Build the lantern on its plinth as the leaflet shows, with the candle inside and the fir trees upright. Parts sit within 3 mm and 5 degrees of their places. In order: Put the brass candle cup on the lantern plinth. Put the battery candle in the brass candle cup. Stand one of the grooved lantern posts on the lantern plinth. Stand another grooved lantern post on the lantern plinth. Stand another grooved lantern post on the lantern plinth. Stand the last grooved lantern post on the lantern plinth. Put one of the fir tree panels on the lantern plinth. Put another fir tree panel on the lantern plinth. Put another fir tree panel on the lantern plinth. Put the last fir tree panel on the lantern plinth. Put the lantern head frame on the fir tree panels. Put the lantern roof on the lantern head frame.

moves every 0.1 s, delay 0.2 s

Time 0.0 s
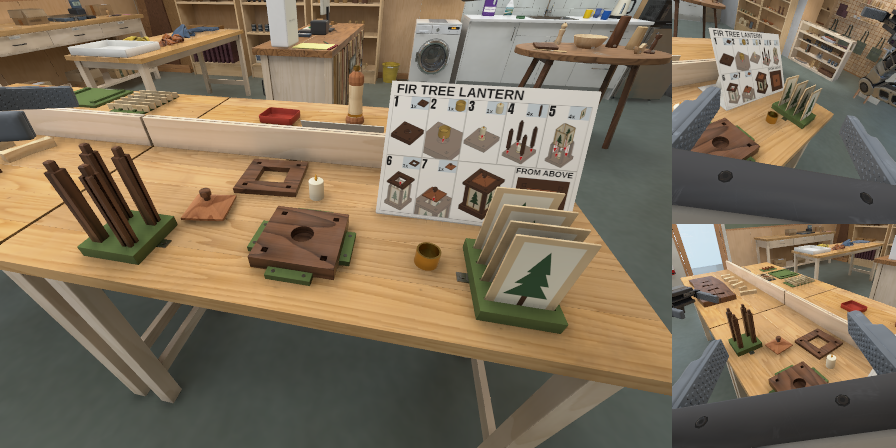C540 R527496303430511571568481571110e609546272 L436522316592507537538491408110e398581262

hold
B505500500
B518500500
B534500500
B546500500
B550500500
B544500500
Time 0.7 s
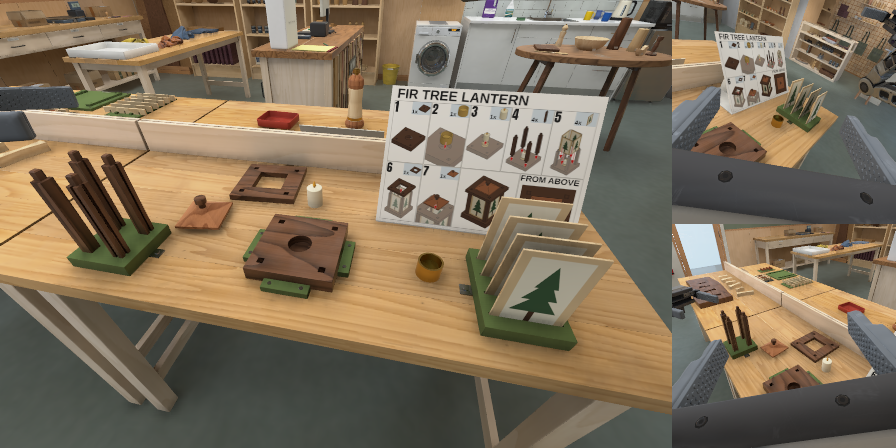C540 R527496303430511571568481570110e609546269 L436522316592507537538491408110e397581259

B531500500
B514500500
hold
hold
hold
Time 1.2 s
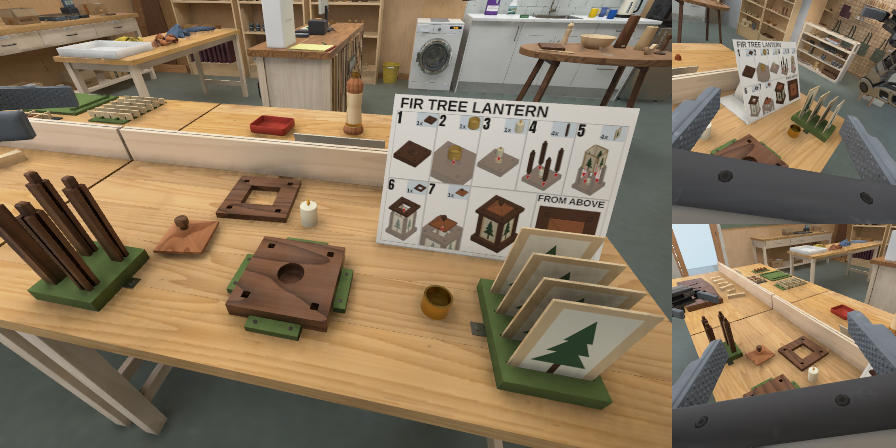C540 R527496303430511571568481571110e609546272 L436522316593507537538491408110e398581262

hold
hold
hold
L510506501500500501464
L522514501
L534521501499500502500
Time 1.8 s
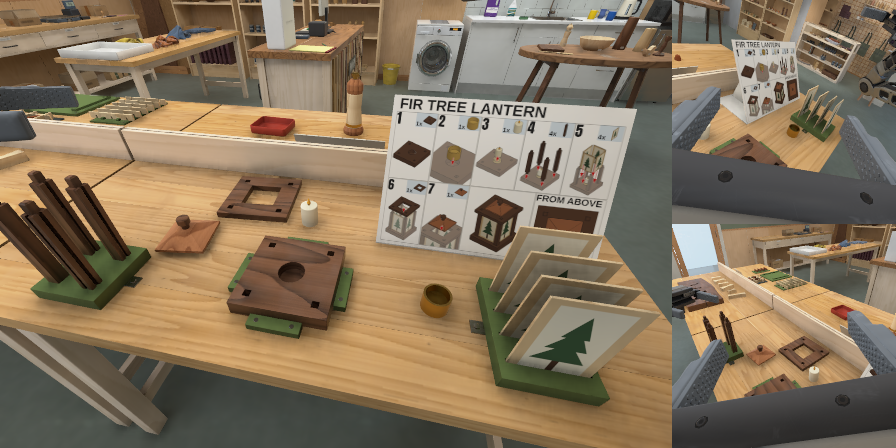C540 R527496303430511571568481571110e609546272 L437523316592508537538491408095e398581262

L540525502499500504500
L543527503499500506500
L544528502498500507500
L544529502498500507500e512510498
L543529502498500507500e513509500
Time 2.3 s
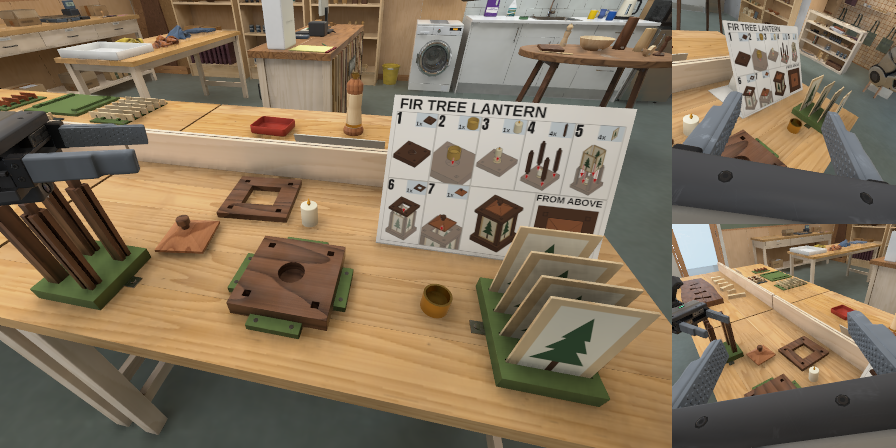C540 R527496303430511571568481571110e609546272 L456535317592515537539492408074e404588258

L543528502498500507500e512507502
L543528502498500508500e512505504
L543528502498500508500
L543528502498500507500
L543528502498500507500
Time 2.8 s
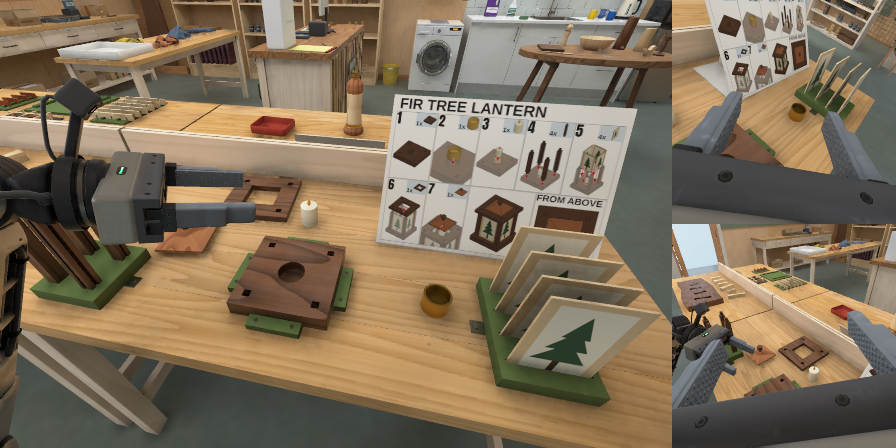C540 R527496303430511571568481571110e609546272 L482552318588530536539495408074e412592260

L544528503498500508500
L544528503498500508500e526506513
L543527502498500508500e530506511
L543527502498499508500e530505511
L544527502498499508500e530503510
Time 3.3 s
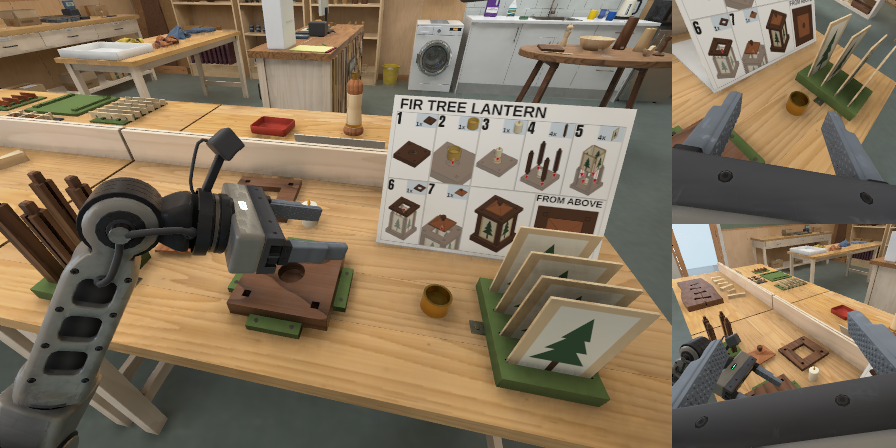C540 R527496303430511571568481571110e609546272 L506567319583543535540497408074e424595266

L544527502498500507500e531502509
L543526502498500507500e532501507
L543527503499500506500e532501505
L541527503499500505500
L533525502499500503500
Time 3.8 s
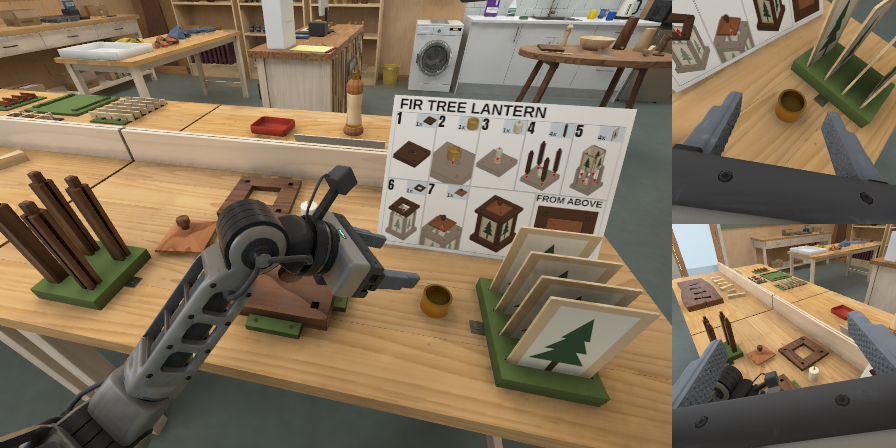C540 R527496303430511571568481571110e609546272 L528580320577554534540499408074e441596270

L523520502499500502500
L512512502
hold
hold
L499500500
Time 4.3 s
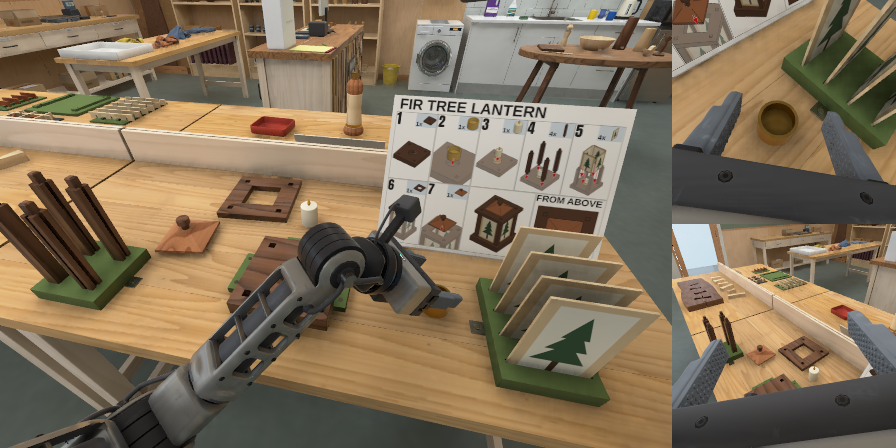C540 R527496303430511571568481571110e609546272 L541590321575557533540500408074e449596270

hold
hold
L503512501
L507523503
L509526504
L508521503
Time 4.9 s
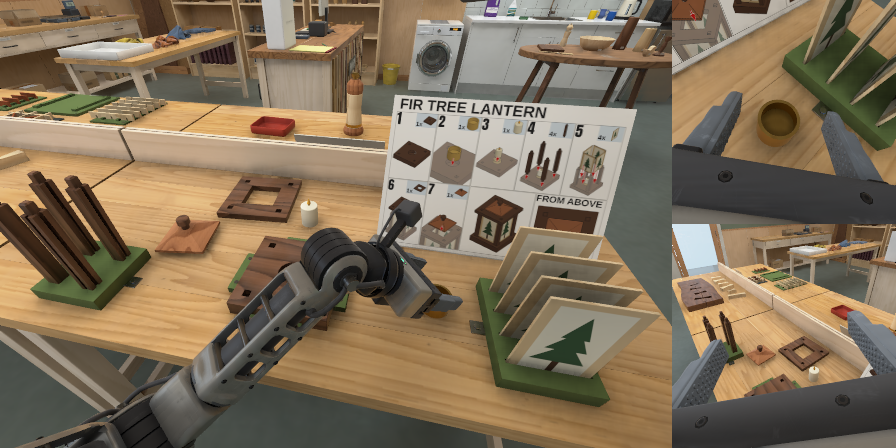C540 R527496303430511571568481571110e609546272 L542595322575557533540500408074e448597269

L505514502
L503507501
hold
L500501500
L500500500500499500460
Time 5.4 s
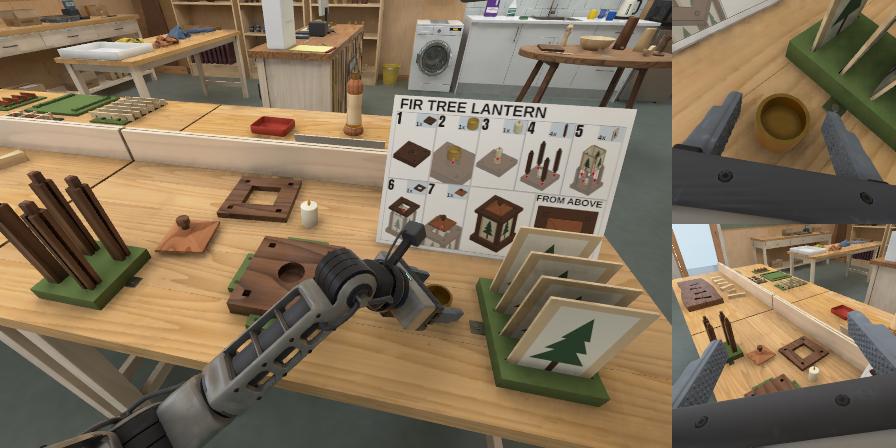C540 R527496303430511571568481571110e609546272 L545602323575557533540500408074e449598267

L500500500500499500460
L500500500500500500460
L500500500500500500460
L500500500500500500490
L500500500500500500490
L500500500500500500490
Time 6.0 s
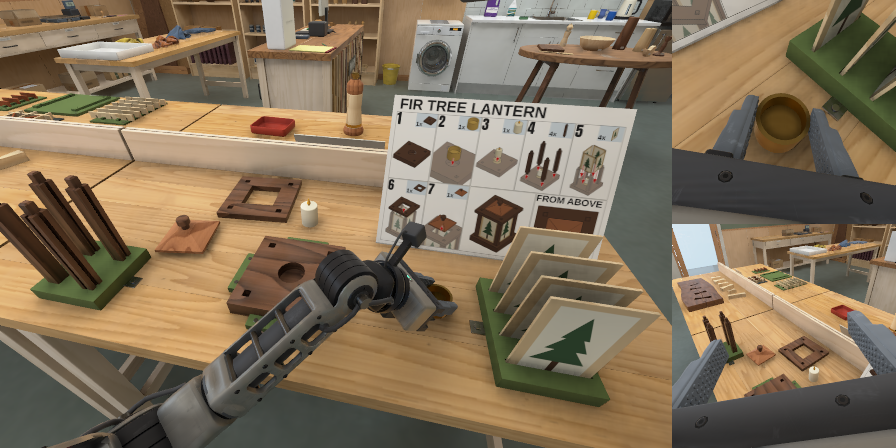C540 R527496303430511571568481571110e609546272 L545602323575557533541500409046e449598267

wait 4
L500495500
L498490501
L490485502500499500500
L480484503500497500500
L467484506500494500500
L458486508500491500500e479504492
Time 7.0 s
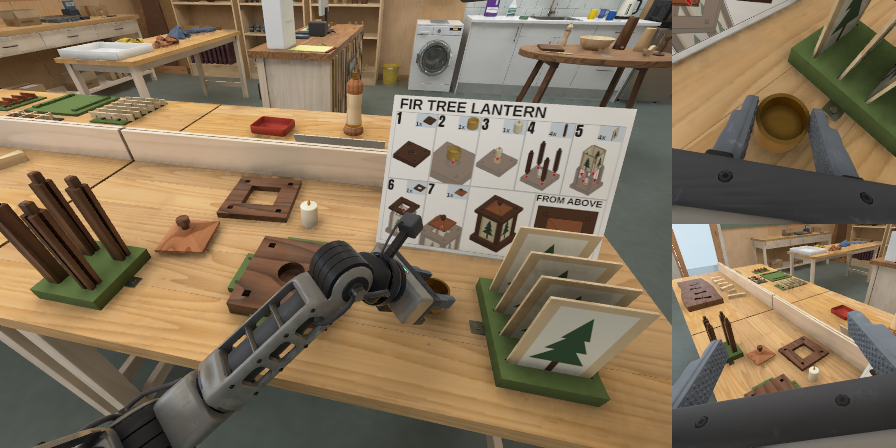C540 R527496303430511571568481571110e609546272 L541596324574557535543500410046e447598268

L453488510500487500500
L452490510500485500500
L452491511500484500500
L451491512500485500500
L451493513500487500500
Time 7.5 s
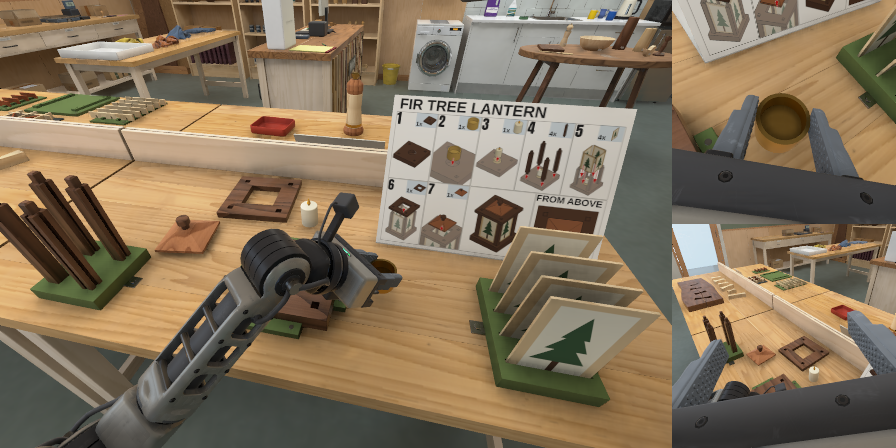C540 R527496303430511571568481571110e609546272 L516590329564557551563500422046e435599263

L454496513500490500500
L461500511500494500500e480499490
L470503508500496500500e484499490
L484503504
hold
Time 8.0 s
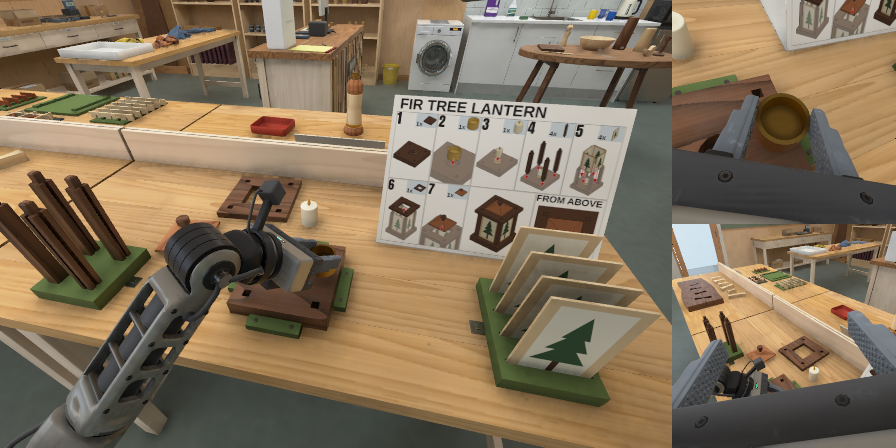C540 R527496303430511571568481571110e609546272 L493588335555557561575500433046e424598258

L500500500
hold
L499500500
L490500502
L481501504
L477505504
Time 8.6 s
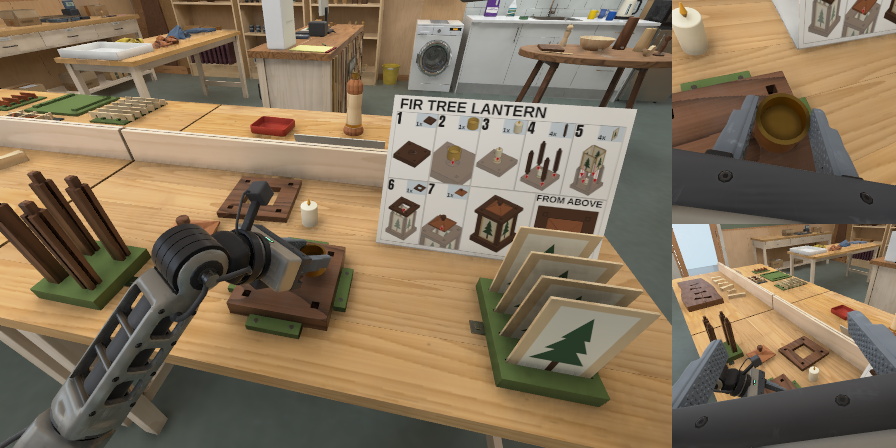C540 R527496303430511571568481571110e609546272 L489589335554557561575500434046e421598257

L479508504
L487509502
L494510501
L499513501
L500515500
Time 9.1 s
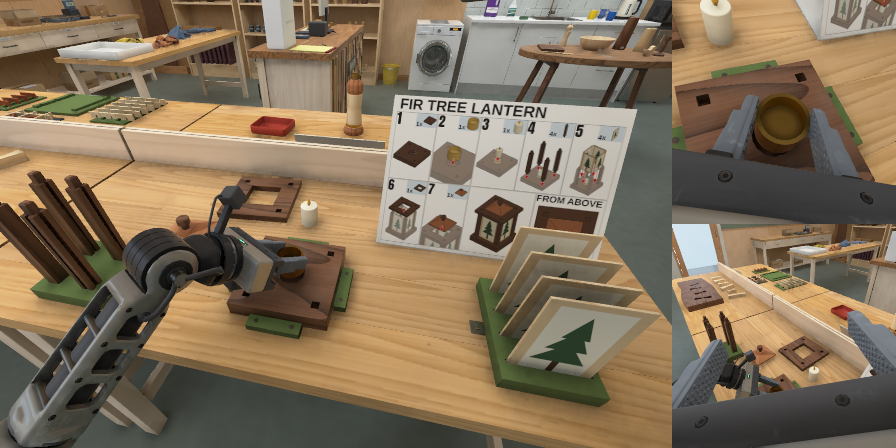C540 R527496303430511571568481571110e609546272 L482593337554557561575500434046e415597253

L500514499
L500511500
L500506500
hold
hold
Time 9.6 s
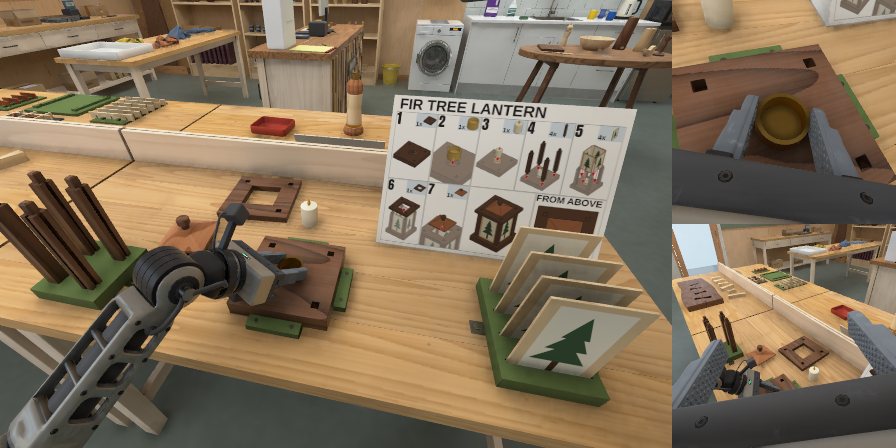C540 R527496303430511571568481571110e609546272 L482599337554557561575500434046e414597249

L500501500500500500528
hold
hold
hold
hold
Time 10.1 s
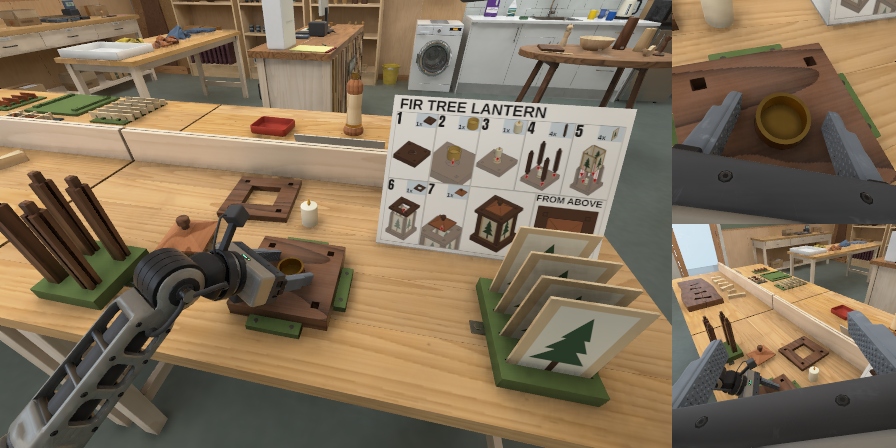C540 R527496303430511571568481571110e609546272 L482599337554557561575500434074e414598249

hold
L499493498
L497485497
L496477495
L495474496500500501490
L496479503
L499488514
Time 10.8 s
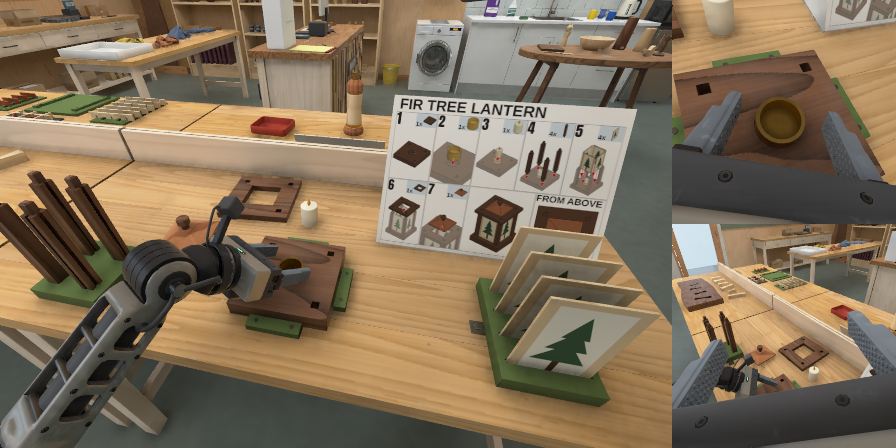C540 R527496303430511571568481571110e609546272 L480590335554557562575500434064e413596252

L502498531500498499500
L505504545500497499500
L505505552500496500500
L505503553500496500500e524493533
L504499553500496500500
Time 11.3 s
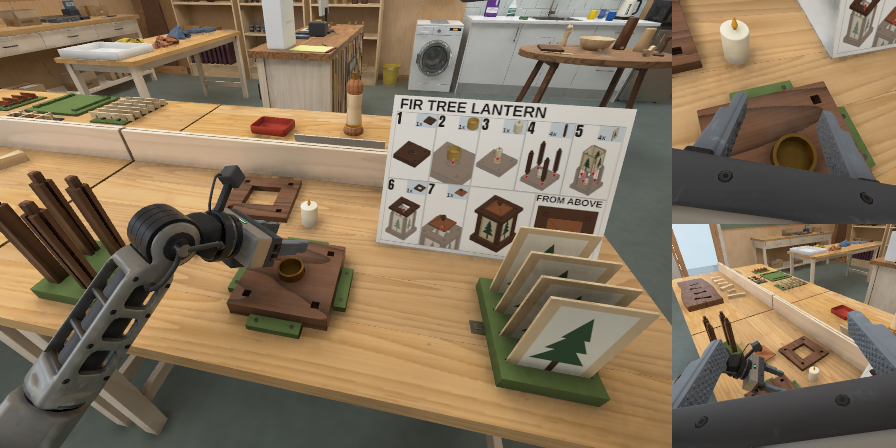C540 R527496303430511571568481571110e609546272 L481589350553557563577500436064e419593266

L503497550501496500500
L503500540
L504506528
L503505515500499500500
hold
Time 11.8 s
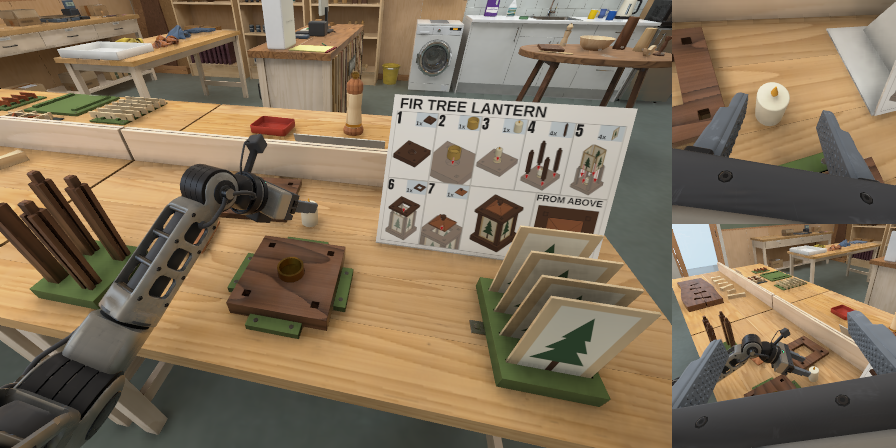C540 R527495303430511571568481571110e609546272 L483589375549557566580500440064e429587280

hold
hold
L503512506
L507523511
L509525512
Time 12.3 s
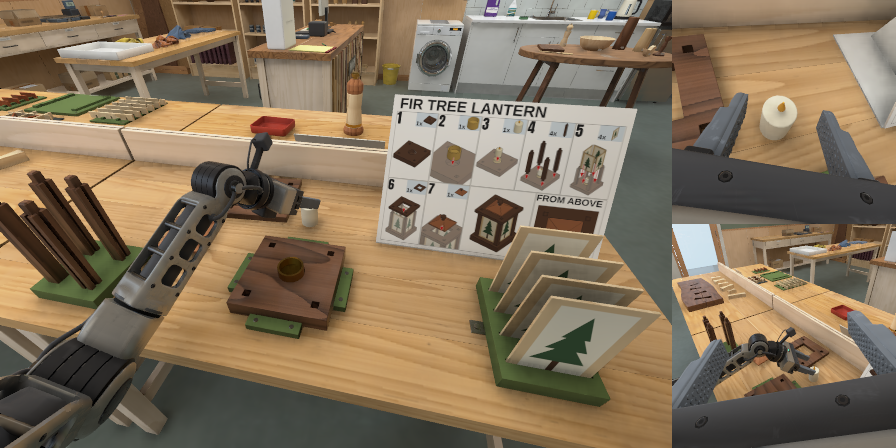C540 R527495303430511571568481571110e609546272 L484590378548557566581500441064e430586281

L507521510
L505514506
L502507504
L501502502
hold
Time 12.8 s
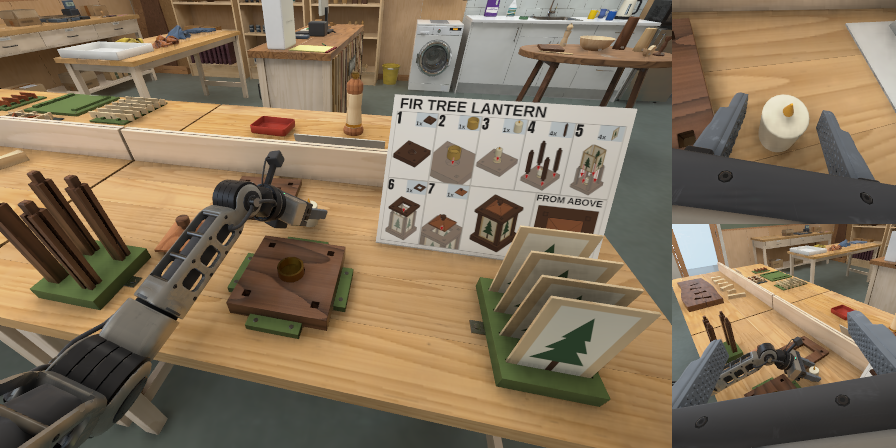C540 R527495303430511571568481571110e609546272 L488601383548557566581500441064e434587282

hold
L500500500500500500469
hold
hold
hold
hold
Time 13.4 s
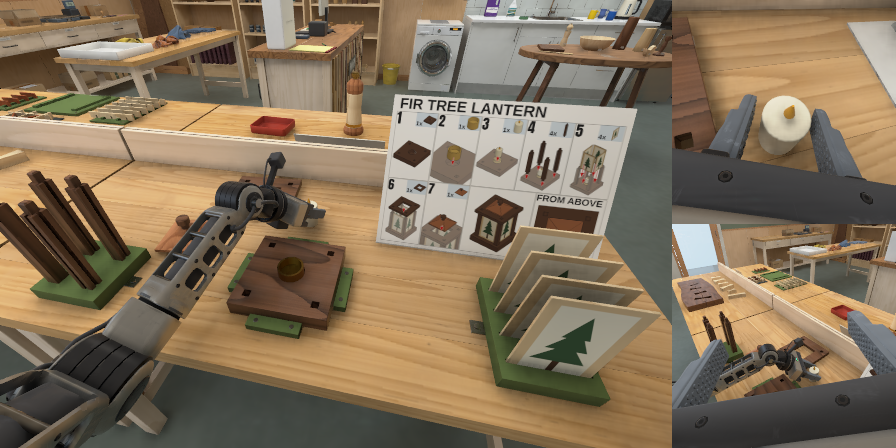C540 R527495303430511571568481571110e609546272 L488601383548557566581500441037e434587282

L500499500500500500494
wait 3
L500495500
L500490498
L499485491
L498482482500501500500
L497482472e490509486
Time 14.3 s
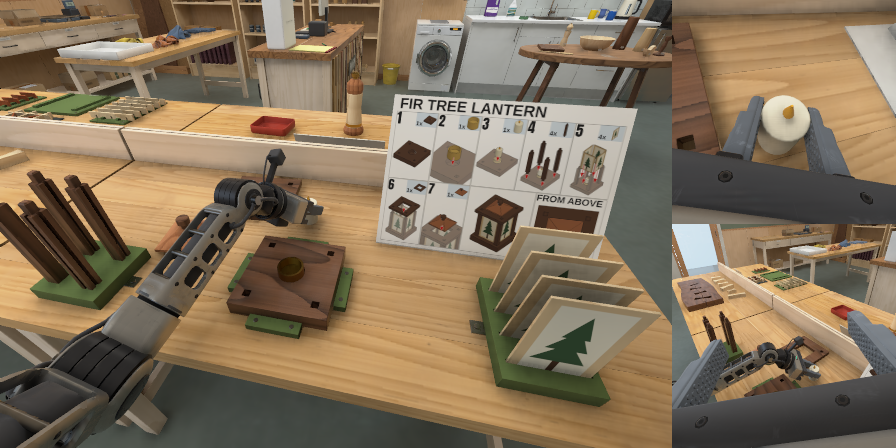C540 R527495303430511571568481571110e609546272 L488598382548557566581500441037e433586282

L496483464500502500500e488511481
L497484460500503500500
L497484459500504500500
L497485458500504500500
L496487458499504500500
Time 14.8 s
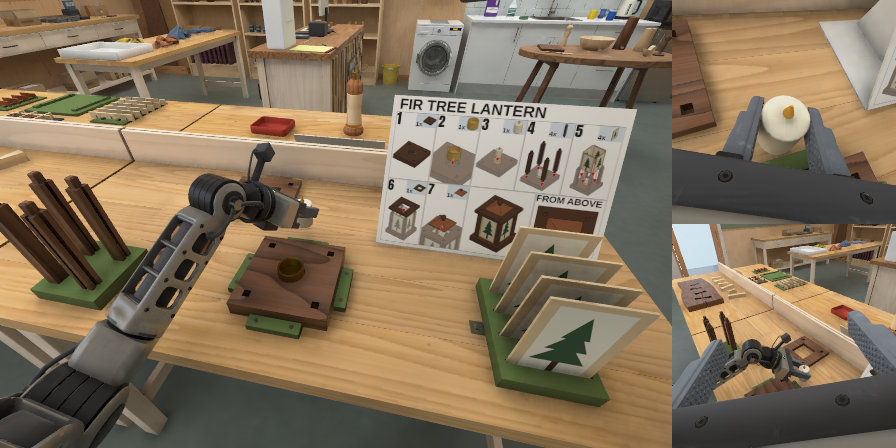C540 R527496303430511571568481571110e609546272 L486588363551557565578500438037e425591273

L495490458499503500500
L495493459500503500500
L497500466e490507478
L498506477
L499506488
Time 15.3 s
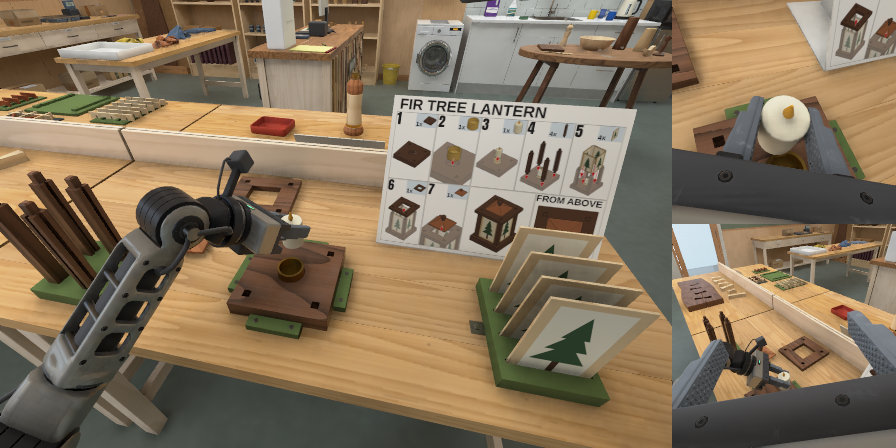C540 R527496303430511571568481571110e609546272 L483583343554557562575501434037e417594262

hold
hold
hold
L500508500
L500515500
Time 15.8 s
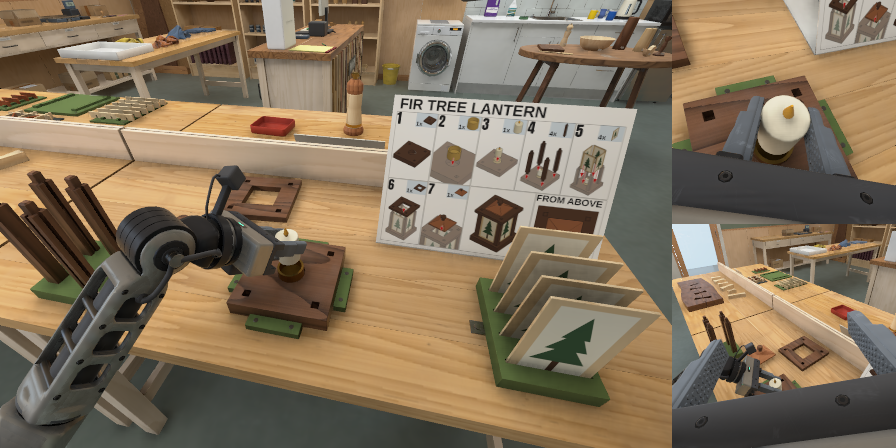C540 R527496303430511571568481571110e609546272 L483585338554557562575500434037e416595259

L500518500
L500517500
L500515500
L500511500
L500506500
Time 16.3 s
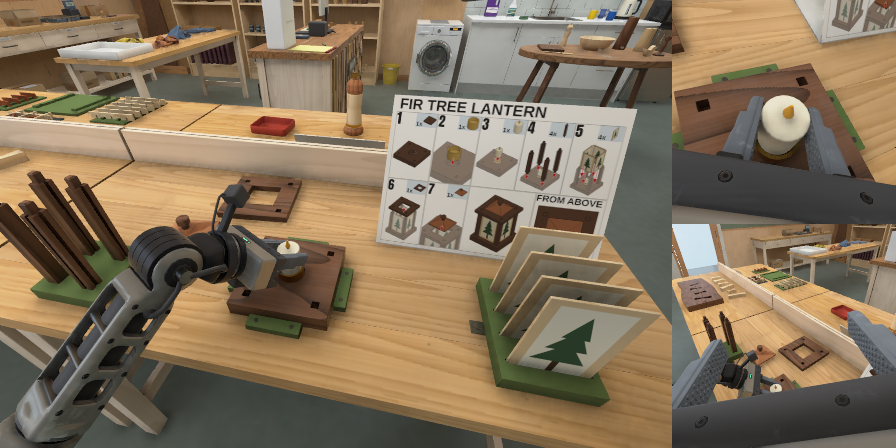C540 R527496303430511571568481571110e609546272 L483593338554557562575500434037e416597254

hold
hold
L500502500499501500527
hold
L500500500500500500500
L500499500
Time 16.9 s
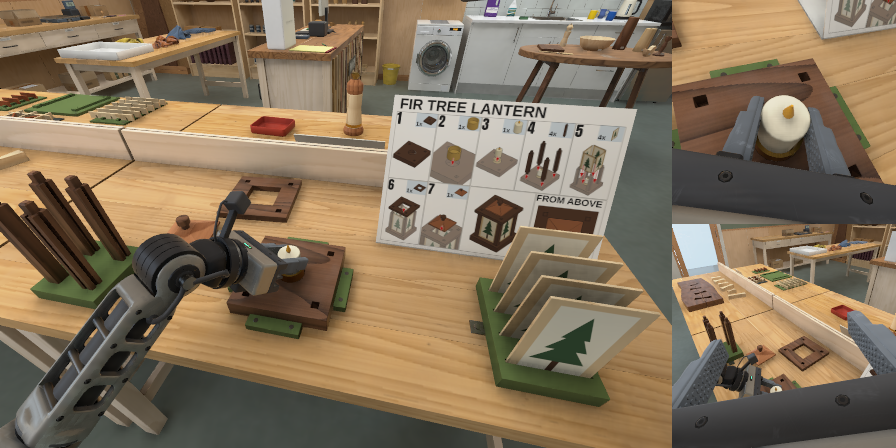C540 R527496303430511571568481571110e609546272 L483595338555557561574500433064e415597253

hold
hold
L497492497
L494483493
L491475490
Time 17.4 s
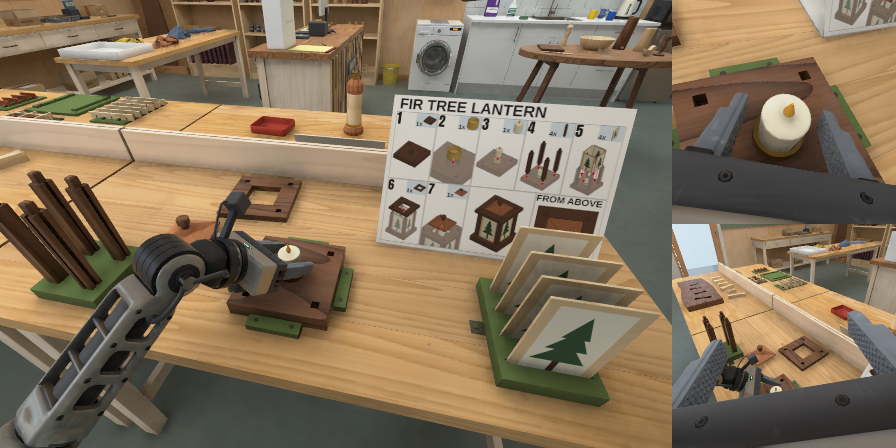C540 R527496303430511571568481571110e609546272 L483593338555557561575500433064e415597253

L487471488500500500484
L479472488500499500500
L470476489500498500500e481491495
L461481490500496500500e478490487
L455484490500494500500e477490479
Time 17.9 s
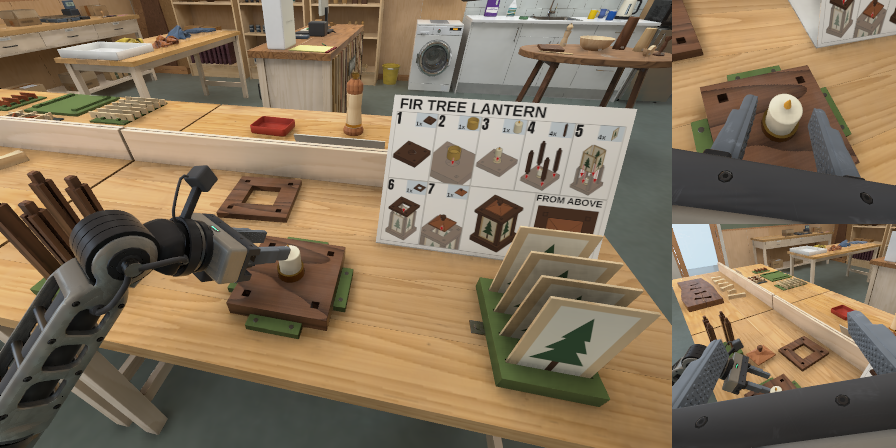C540 R527496303430511571568481571110e609546272 L473579332554557562576500435048e407592253

L451488490500492500500e479490474
L450491489500490500500e483493470
L450493488500489500500e489496468
L450495487499488500500e495498467
L450497486499488500500e500500468
